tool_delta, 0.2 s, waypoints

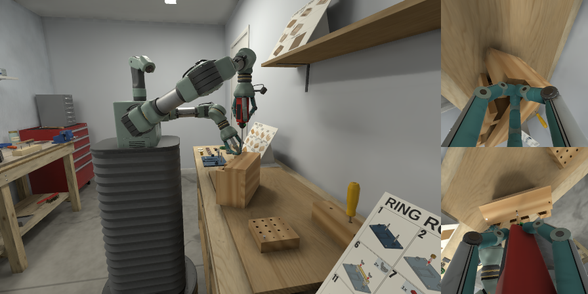R 102 88 938, 0 100 1, -93 0 -38, 32, tips 0 -17 144, 27 8 143, -23 13 145. L 93 279 1066, 47 85 -24, 77 -26 58, 0, tips 0 7 142, 5 -1 140, -5 -1 141. Base. Camera 462, 0 22 97, 100 1 0

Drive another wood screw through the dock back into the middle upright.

R500500499500500500486t500534473i459482469m547475456 L500500500500500500530t500479483i476513476m527514473 B500500500
